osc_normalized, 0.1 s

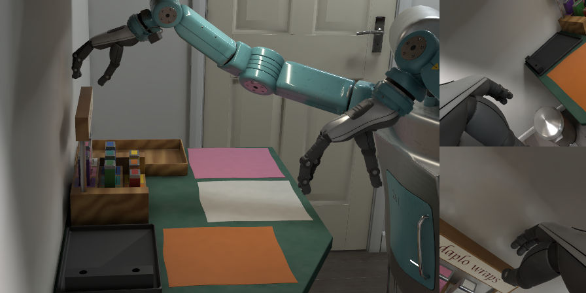R 779 -363 1073, 25 -6 -97, 94 -21 25, 41, tips 13 39 124, 21 96 125, 4 93 125. L 418 221 1043, 0 0 -100, -100 0 0, 96, tips 15 12 123, 21 -106 124, 4 -106 125. Base. Camera 797 1111 1416, -19 -93 -32, -98 19 4

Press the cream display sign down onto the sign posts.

[0.001, -0.061, 0.007, -0.005, -0.026, -0.053, 0.14, 0.000, 0.000, 0.000, 0.000, 0.000, 0.000, 0.000, 0.000, 0.000, 0.000, 0.000, 0.000, 0.000, 0.000, 0.000, -1.00, 0.000, 0.000, 0.000, 0.000, 0.000, 0.000, 0.000, 0.000, 0.000, 0.000, 0.000, 0.000]
